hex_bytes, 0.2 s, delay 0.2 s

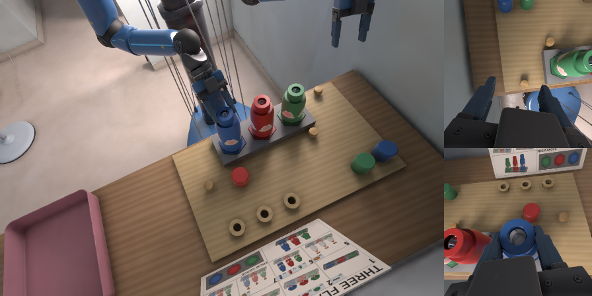R -86 595 405, 36 69 -63, -86 -1 -51, 52. L 308 560 615, 6 91 -42, -99 0 -13, 70. Base. Camera 829, -14 89 43, 99 15 0

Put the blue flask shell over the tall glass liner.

80080180080E7F980D000800800800800800800409800800800
